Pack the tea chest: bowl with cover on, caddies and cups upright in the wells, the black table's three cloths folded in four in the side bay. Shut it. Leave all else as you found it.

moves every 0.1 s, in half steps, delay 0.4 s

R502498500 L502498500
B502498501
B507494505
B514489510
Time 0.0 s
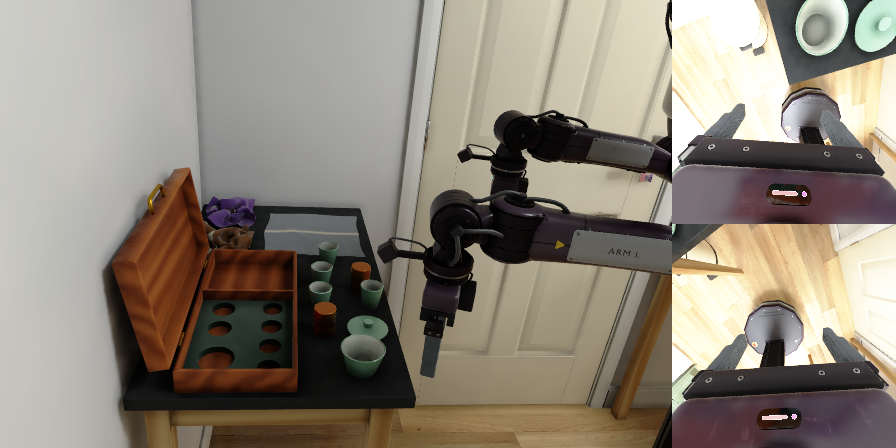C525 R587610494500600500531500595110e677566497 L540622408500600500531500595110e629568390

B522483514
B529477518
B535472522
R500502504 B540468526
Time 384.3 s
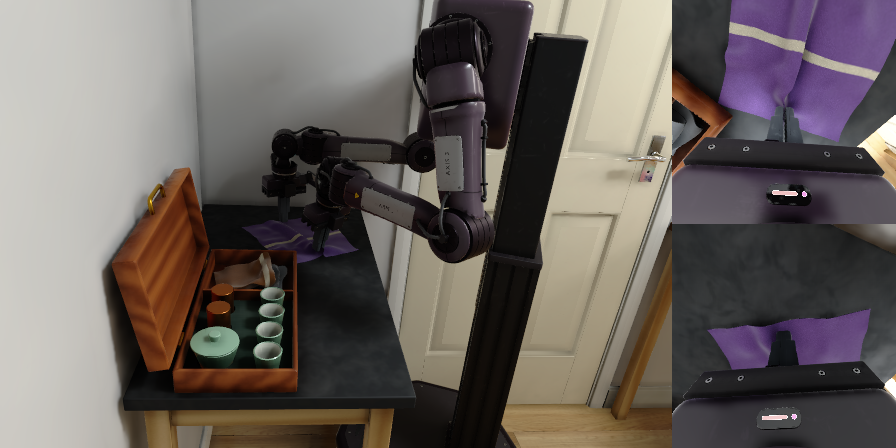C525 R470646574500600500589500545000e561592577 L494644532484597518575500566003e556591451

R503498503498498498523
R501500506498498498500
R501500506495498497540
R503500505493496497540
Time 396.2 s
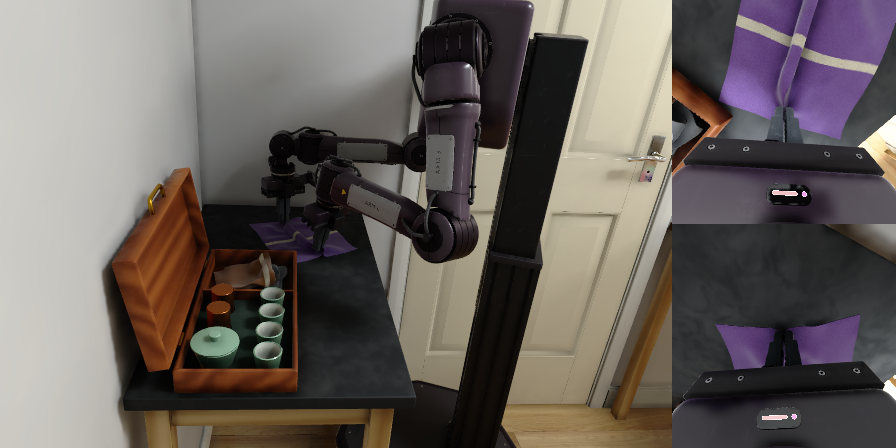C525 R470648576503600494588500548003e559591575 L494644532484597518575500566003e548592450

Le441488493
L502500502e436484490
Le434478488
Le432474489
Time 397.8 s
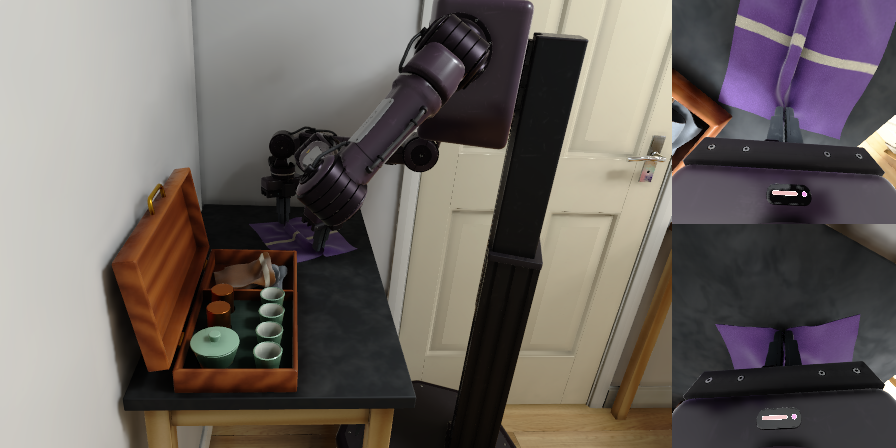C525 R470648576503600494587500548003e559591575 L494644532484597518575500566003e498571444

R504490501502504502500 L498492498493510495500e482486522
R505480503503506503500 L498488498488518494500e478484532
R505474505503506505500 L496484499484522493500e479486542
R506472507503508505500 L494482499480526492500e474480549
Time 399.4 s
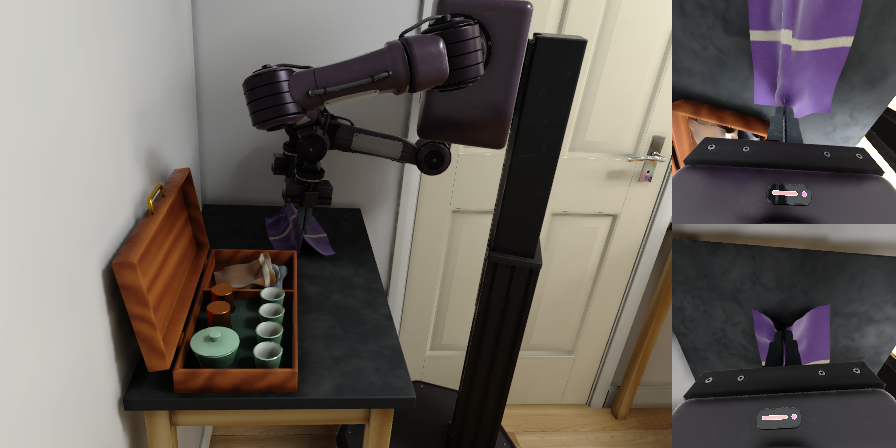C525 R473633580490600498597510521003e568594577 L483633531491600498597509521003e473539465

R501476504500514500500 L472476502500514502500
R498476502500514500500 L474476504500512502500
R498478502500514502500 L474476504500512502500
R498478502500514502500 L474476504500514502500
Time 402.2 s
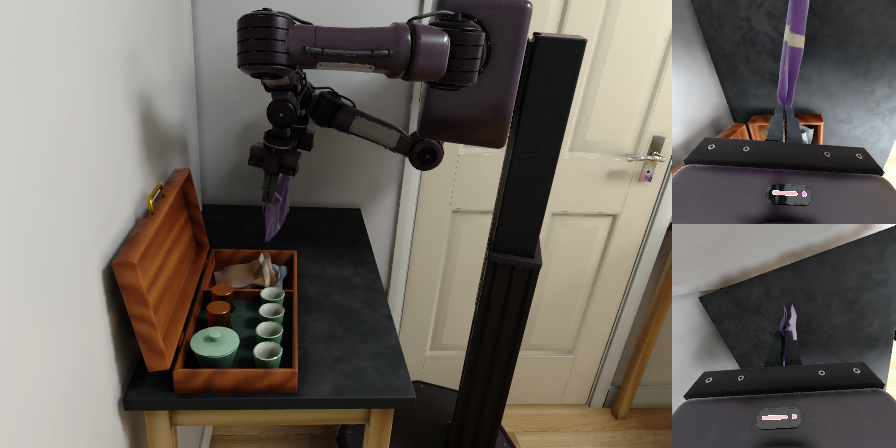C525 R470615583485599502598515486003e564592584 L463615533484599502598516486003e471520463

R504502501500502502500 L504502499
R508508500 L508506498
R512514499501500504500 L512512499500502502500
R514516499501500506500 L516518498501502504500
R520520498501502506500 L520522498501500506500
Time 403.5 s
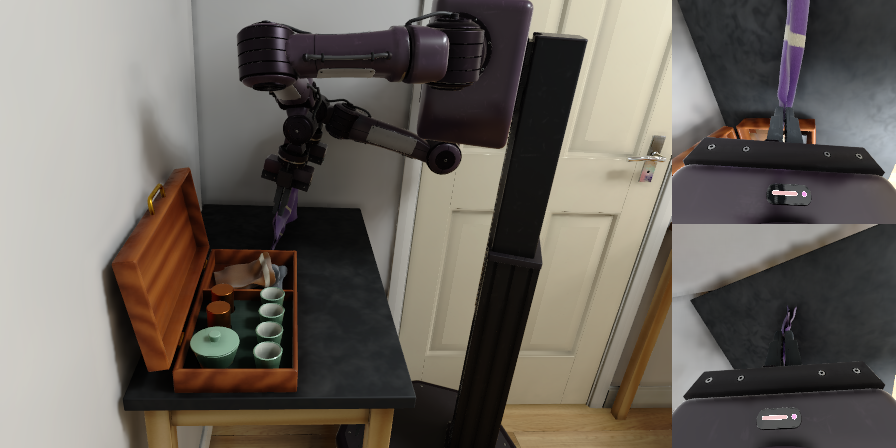C525 R477623583477597503596523485003e577594584 L470622532478597504596522486003e471525464

R528518496500500508500 L528520496501500506500
R528520496500500508500 L526520496501500506500
R526520496502500508500 L526520496502500508500
R526520496501500506500 L526520496502500508500e500512520
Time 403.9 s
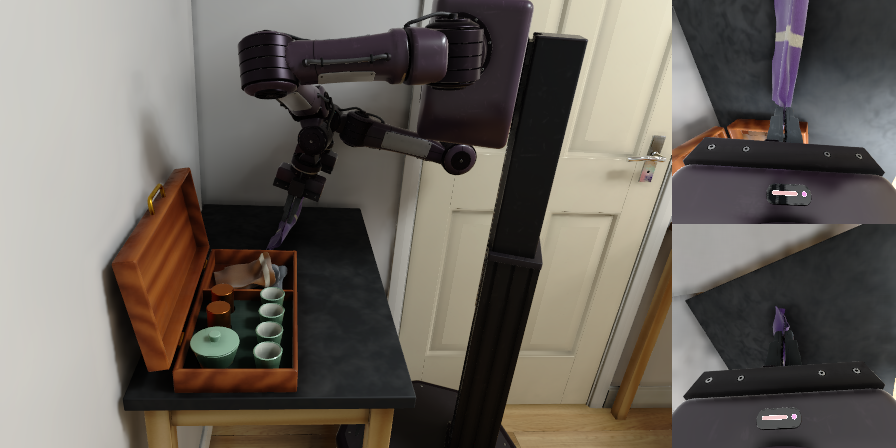C525 R483627582472596504595528486003e586594584 L476627531472596504595528486003e471528466

R526520496501500506500 L526520496501500506500e502514520
R526520496502500508500 L526520496499500506500
R526520496502500508500 L526520496499500506500
R526520496501500506500 L525520494502500508500
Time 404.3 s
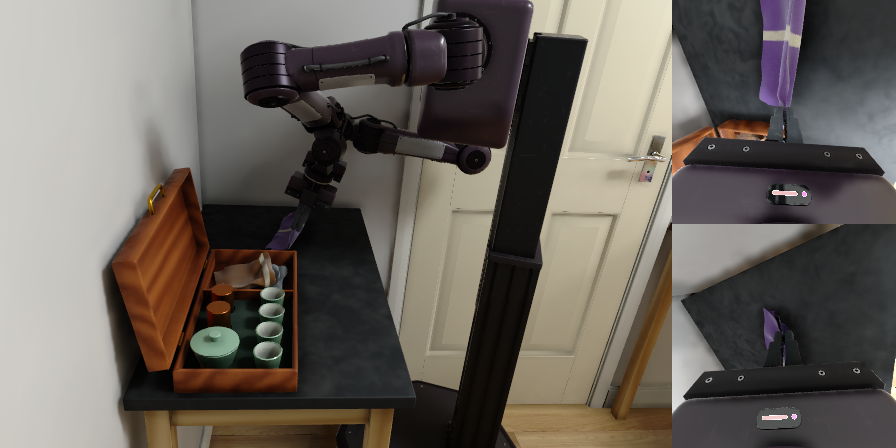C525 R489632581467594505593534486003e596593584 L481631530467594505593533487003e472532469

R525520494501500506500 L527520494502500508500
R525520494501500506500 L526520496501500506500
R528520496499500506500 L526520496501500506500
R526520496499500506500e532486495 L526520496501500506500
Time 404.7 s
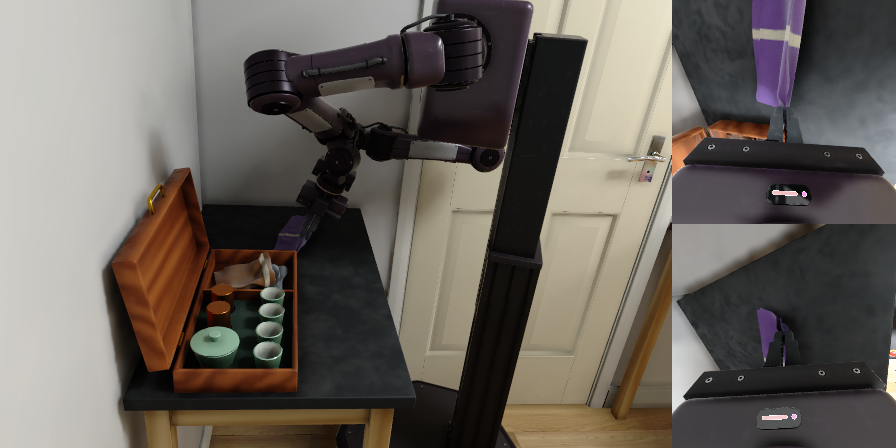C525 R494636580462592506591538486003e605591584 L486636530463593506592537487003e472536474

R526520496501500506500e528486506 L526518496499500506500
R524520497501500506500 L523518495499500506500
R522516497501500506500 L522516497
R518510498 L516510496501500504500
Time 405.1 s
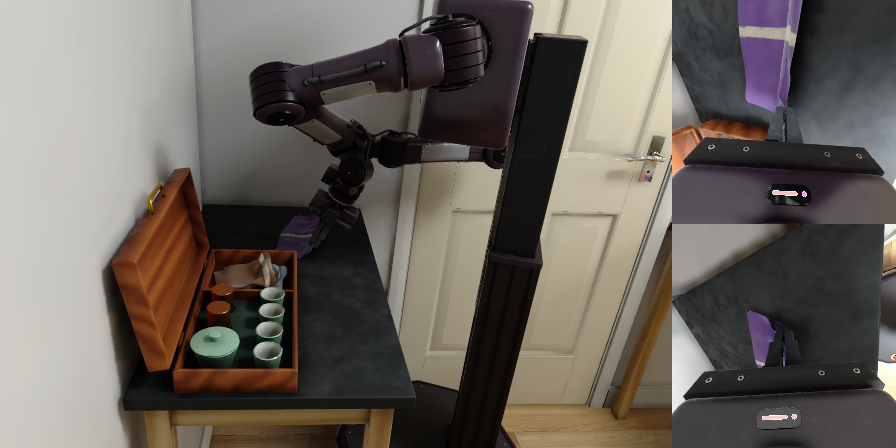C525 R499641580458591506590542486003e612588583 L492641529459591507590542487003e474542477

R512506497 L512506497
hold
hold
R502500498 L502500498
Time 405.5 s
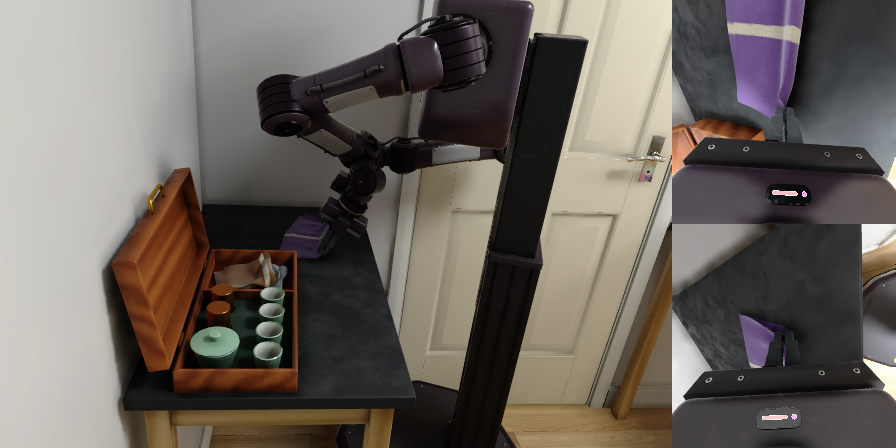C525 R504645579455589506588546487003e619585583 L496645528455589507588545487003e477547482

hold
hold
hold
R502498500500500502509 L502498500500500500510
hold
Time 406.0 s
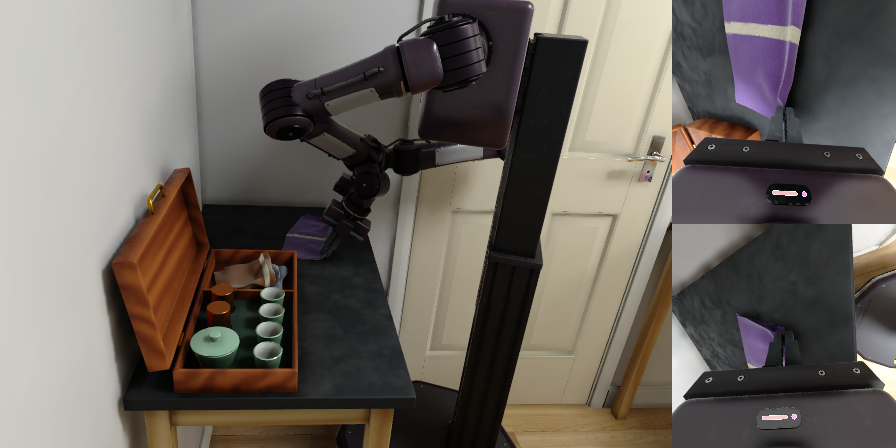C525 R506646579454588507587547487003e620584583 L498646528454589507588546487003e477549483

R502500500500500500500
hold
hold
hold
hold
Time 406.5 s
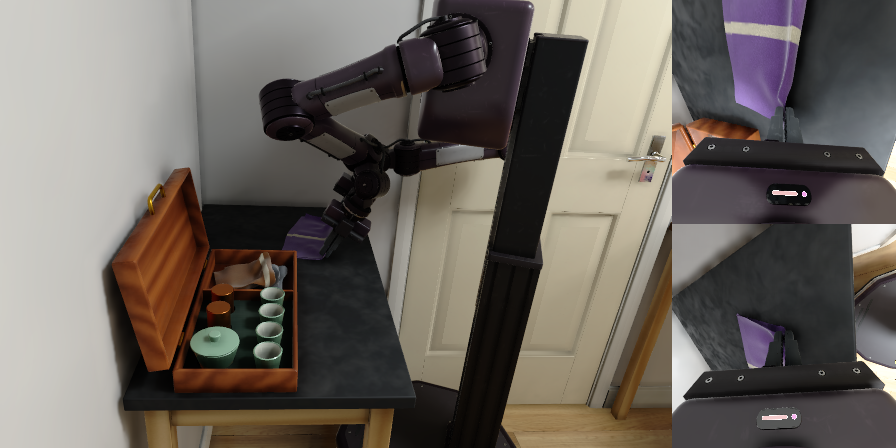C525 R506646579453588507587547487003e620584583 L498646528454589507588546487003e477549483

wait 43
R502498498500500500506 L502500498500500500505
hold
R500496500500500500512 L500498500500500502511
L500496500
R500498498 L500496500500500500500
R500496498
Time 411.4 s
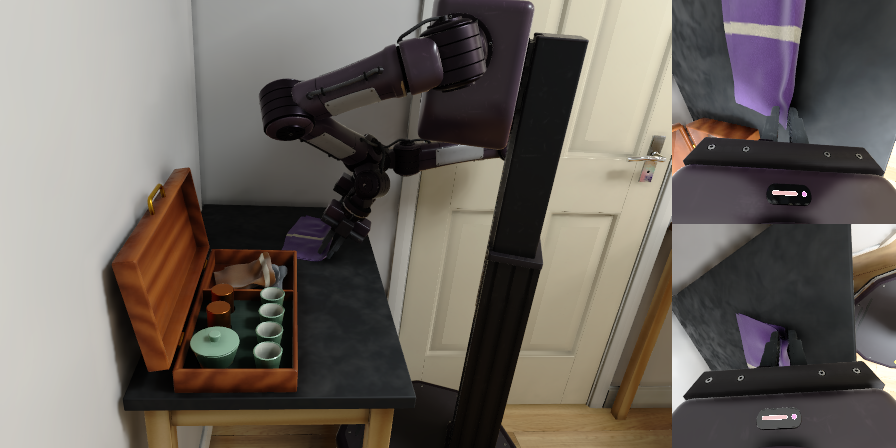C525 R506646579454588507587547487012e620584583 L498646528454589507588546487013e477549483

R500496498500500500506 L500496498500500500506
R504492499 L503490497
R510484498 L510482498
R512478497 L514478499e499494513
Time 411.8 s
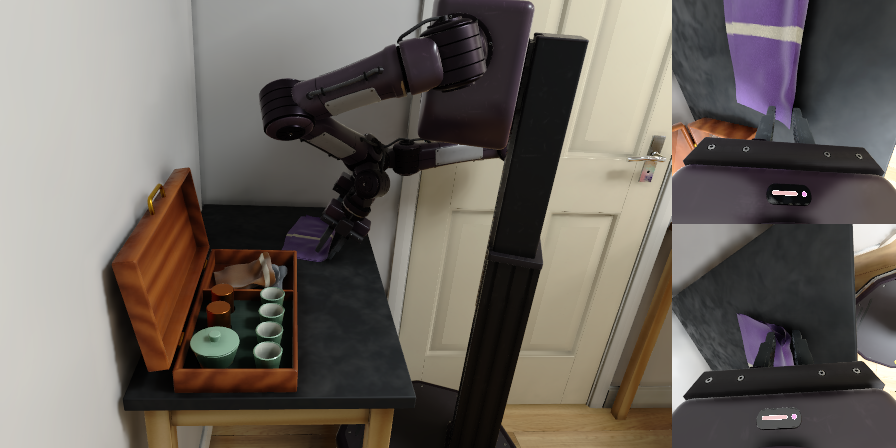C525 R505646579454588507587547487024e620584583 L498646528454588507587547487024e477549483

R514476497 L514478499e496486519
R514476497 L512478497500500500500e498478527
R512478497 L512478497e497472531
R510484498 L510482498e498476527
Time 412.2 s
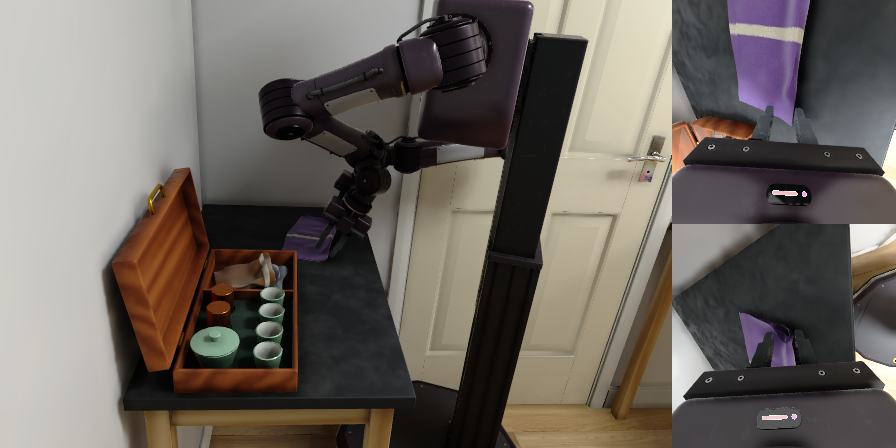C525 R506643579454588506587547487030e620584584 L499643528454588507588547487030e477549483

R506492499
hold
hold
hold
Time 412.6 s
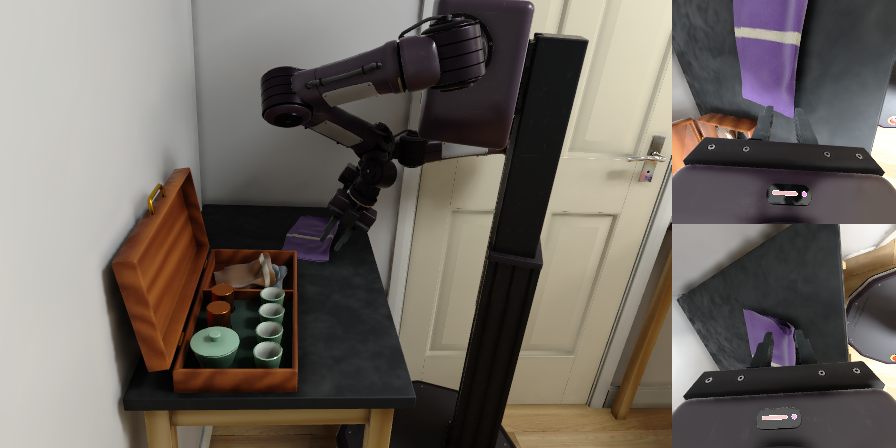C525 R508639578454588506587547487030e623582585 L501639528454589507588547487030e477544488

hold
R502498498 L502498498
R502490498e498492502 L502490498e500490500
R502476498e498476500 L502476500e500476500
R502462498e498464498 L502462500e500462500
R502452498e498460500 L502450500e498456500
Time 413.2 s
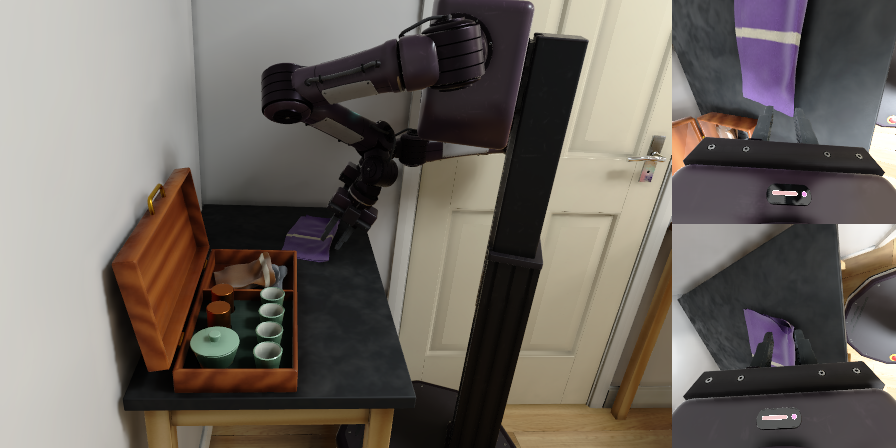C525 R509638578454588506587547487030e623582586 L501638528454589507588546487030e477543490

R502448500e498460502 L502448498e498454500
R502452500e498460500 L502452498e498454500
R502458498e498460498 L502458498e500458500
R502458498e498460498 L502460500e500460500
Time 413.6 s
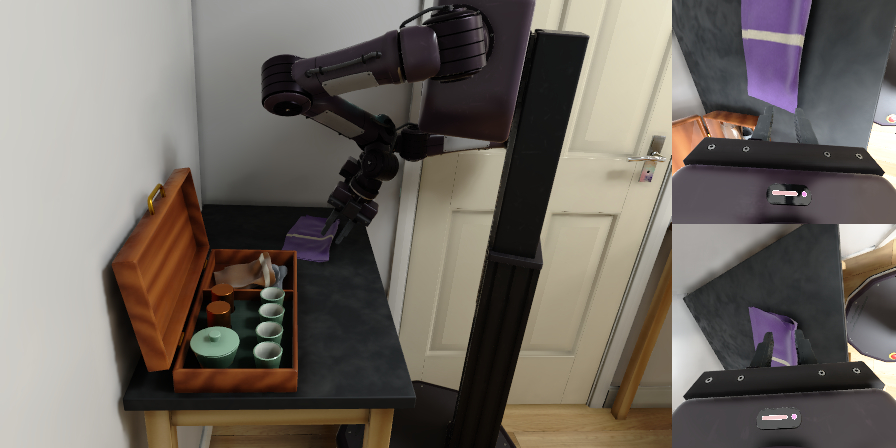C525 R509633578454588506587547487030e623577586 L501633528454589507588547487030e477538490

R502458498e498460498 L502458500e500460500
R502460498e498460498 L502460498e500462498
R502460498e498462498 L503460497e500460498
R502462498e497462497 L503464497e500462498
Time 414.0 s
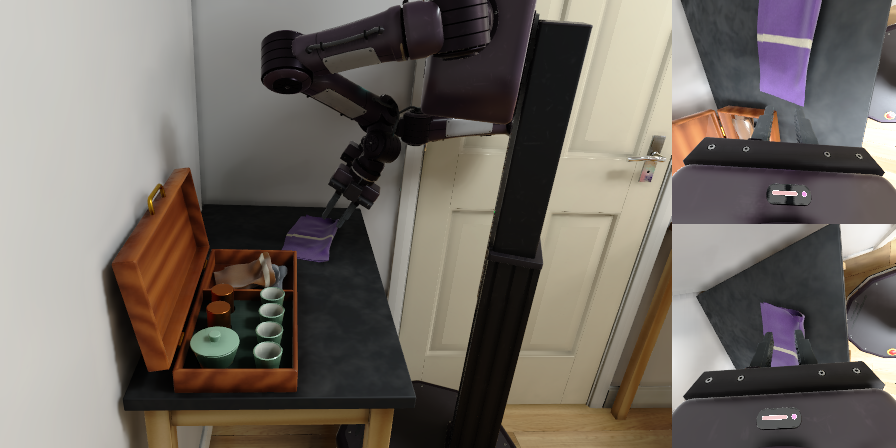C525 R509623578454588506587547487030e623568587 L501623528454589507588547487030e477528490

R502474498e499464494 L502474498e502468498
Re499480496
R502498500 L502498500
hold
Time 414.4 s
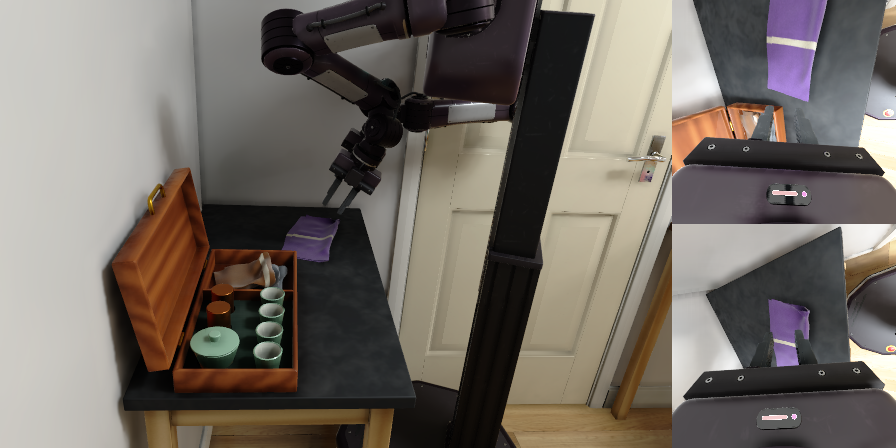C525 R509614578454588506587547487030e623559587 L501614528454589507588546487030e477520490

hold
hold
R502498502 L498500502502498498503e497492495
R505498503 L497506507503494493507e492484492
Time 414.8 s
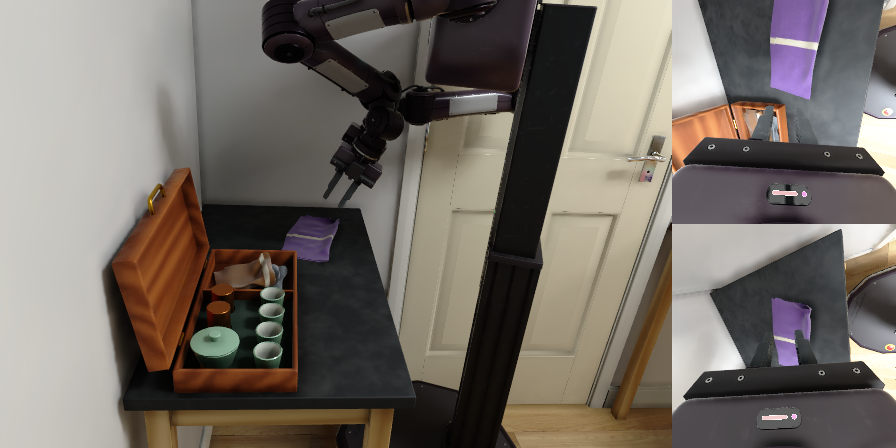C525 R509611578454588506587547487030e623554586 L501611527454589507588546487030e477516490

R508498506500500498500 L492512512505488487500
R508498510499500496500 L488516519506486482513
R509498514501500494500 L485520526507484478500
R511498514501500494500 L486522528509480475506
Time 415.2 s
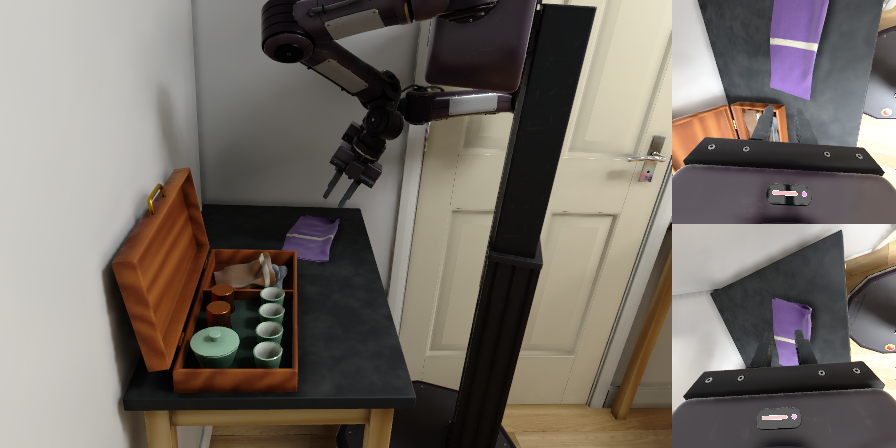C525 R509611579454588506587547487030e623554586 L501611528455589507588546488030e477515490

R510496516499500496500 L486520530511480475500
R510498516499500496500 L487522532509480475505
R510498516501500494500 L487522534508478480500
R510498516500500492500 L485522534506474482505
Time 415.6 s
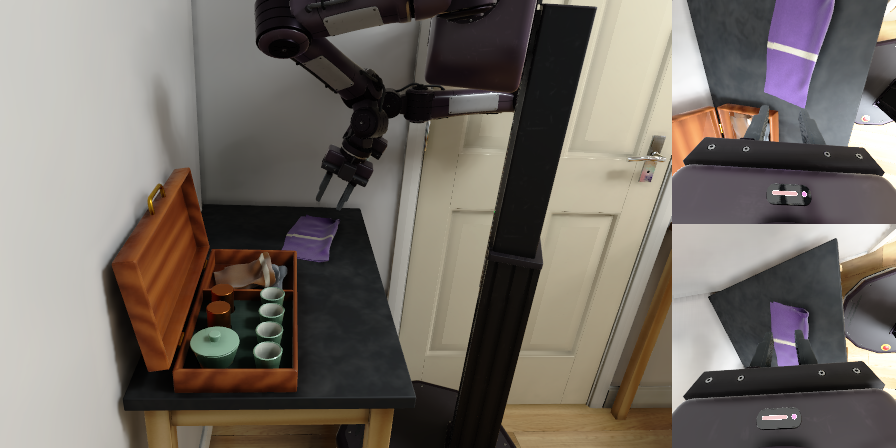C525 R511611581456590506589544487030e624554584 L498615532466594506594535499043e475513483

R507498515499500494500 L487522534507472484500e506514507
R507500513499500494500 L488522536505470485506
R507500513498500492500 L489522535505470485500
R505500513500500492500 L489520535505472485504
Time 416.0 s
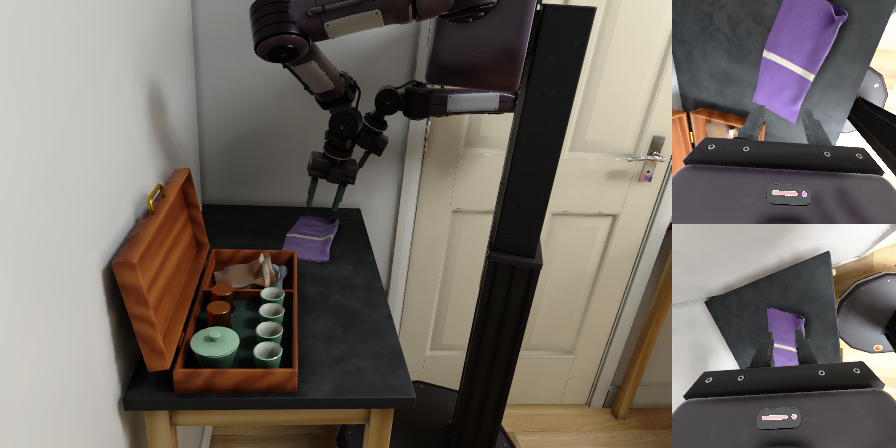C525 R512611585460591506590541486030e625554579 L495620539481598508597517516054e474515478

R505498511501500494500 L489520533503474487500
R505498511499500496500 L490518529502476489500
R504500507499500496500 L495512522503482493500
R503500503 L496506511503490495500
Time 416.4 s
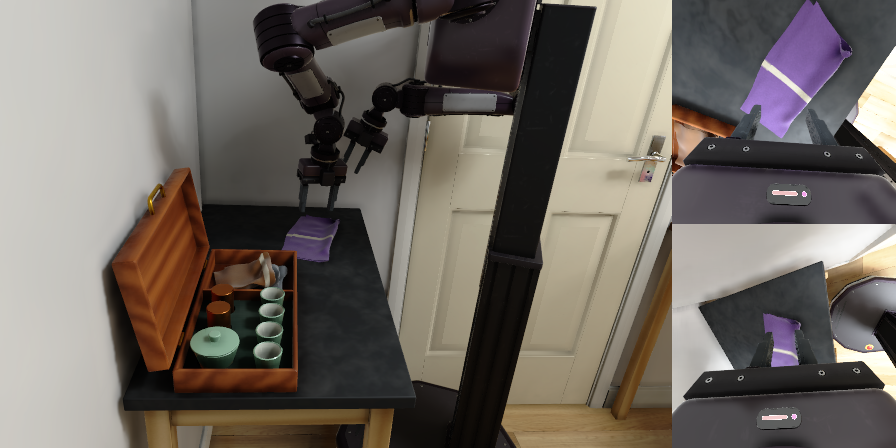C525 R514611588465593505592535486030e623555572 L492625548491599509592505538065e476519480

L499502504
hold
L502498500
hold
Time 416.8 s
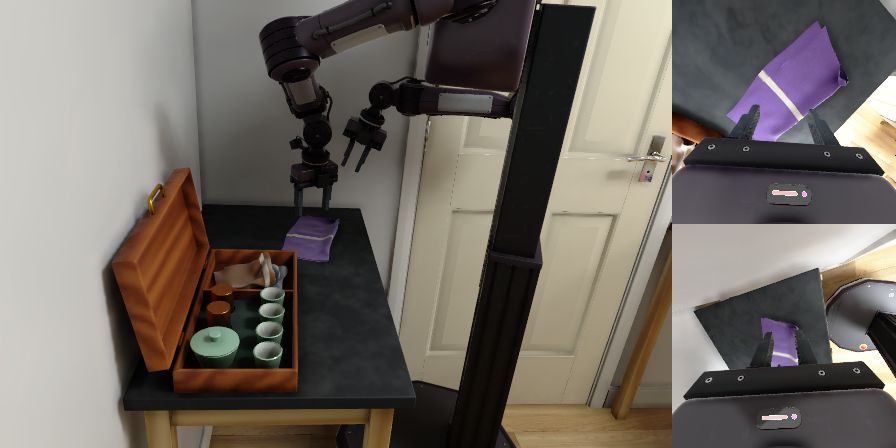C525 R514611591469595504594532486030e620556568 L489629554498600510584496554069e478523484

hold
hold
R502498498
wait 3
L502498500e510522488
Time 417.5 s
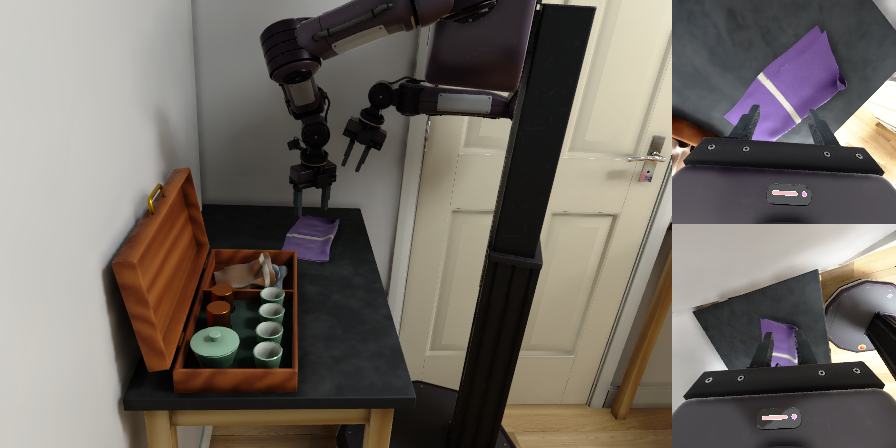C525 R514611591469595505594531486030e620556568 L489630555499599510583495555069e479524484

Le521548475
Le528558471
Le533558474
Le538556477
Le541554481
Le544552486
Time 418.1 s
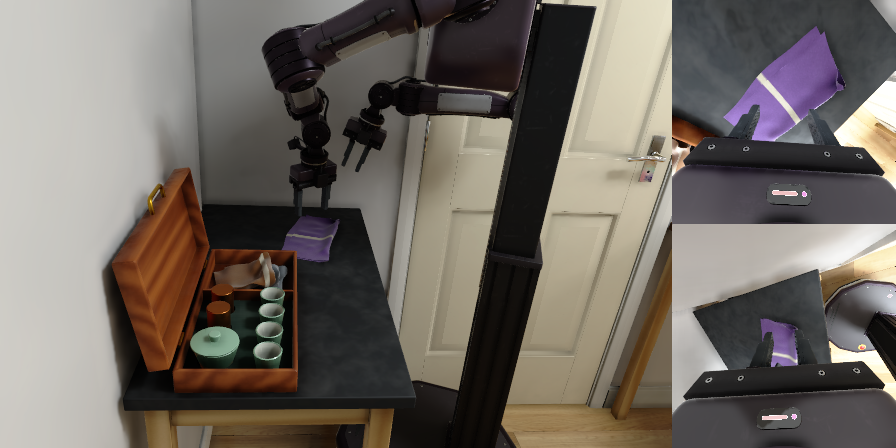C525 R514611591469595505594531486030e620556568 L489629555499599510583495555069e481529481

Le547550489
Le550548493
Le552544496
Le553542500
